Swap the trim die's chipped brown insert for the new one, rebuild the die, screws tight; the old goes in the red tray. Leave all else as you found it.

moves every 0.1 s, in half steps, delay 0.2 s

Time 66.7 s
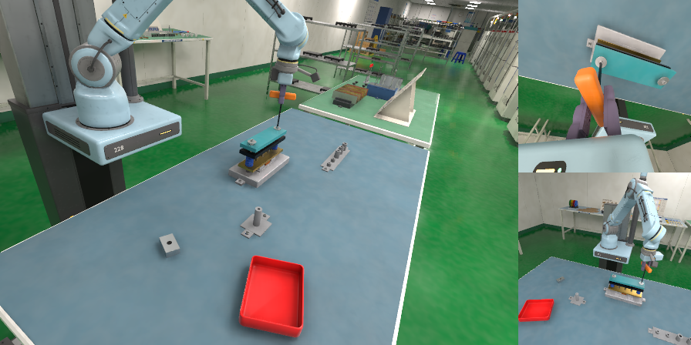C531 R528565472501600502496502400017e456476479

R506504499500404500500
R508504501500386502500
R508504503498386502500
R506504503498384502500
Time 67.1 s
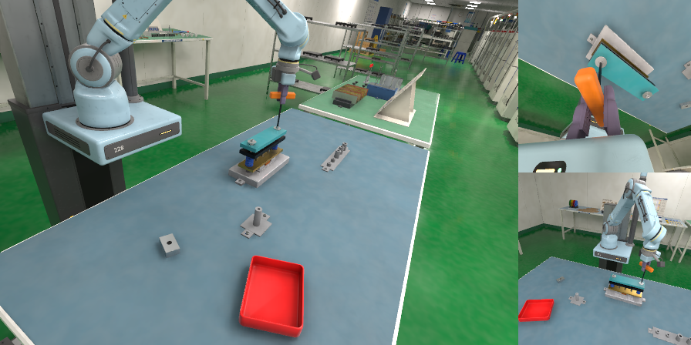C531 R529565471500600502540502408017e456476476

R504504504500386502500
R503504506500384502500e510508463
R503504506498384502500
R501504506498386504500
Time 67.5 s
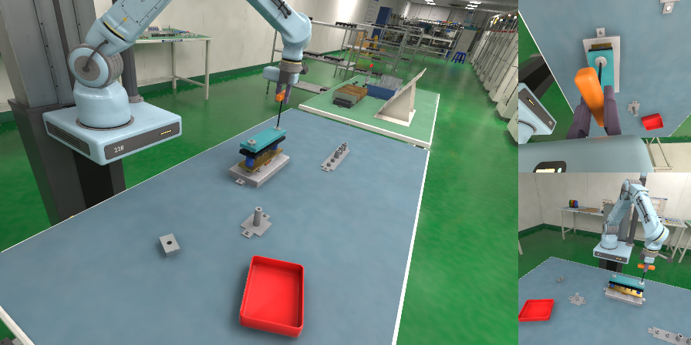C531 R530565472499600501595501469017e458477469

R499504506498386504500
R497504506498384502500
R494504505498384502500
R494504505498384502500
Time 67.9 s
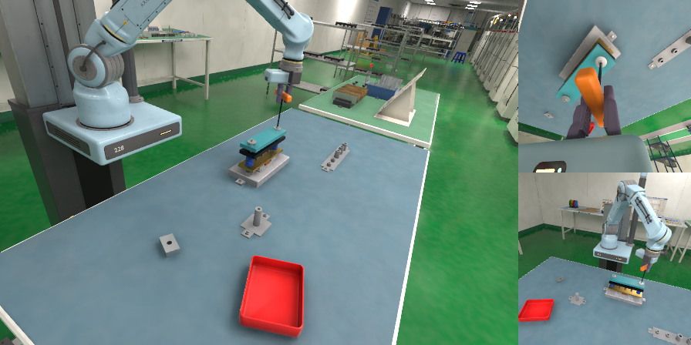C531 R531565474499600500586501551017e459478463

R494504503498384502500
R492504501498384500500e502506468
R492504499496382500500e500504466
R492506499498386500500
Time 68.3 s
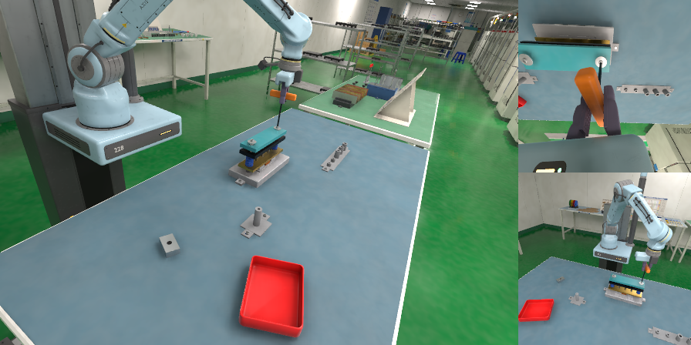C531 R530565476499600499518501598017e459479458

R494506497498386500500
R493506495498386500500
R493506493498386500500
R495506492498388498500
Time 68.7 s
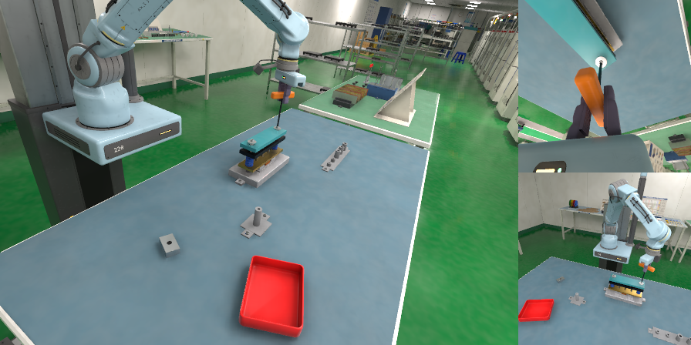C531 R528565476500600499438501579017e459480451

R497506492498390498500
R499506490498392500500
R501506490500392500500e504516461
R501506490500394498500e503518459
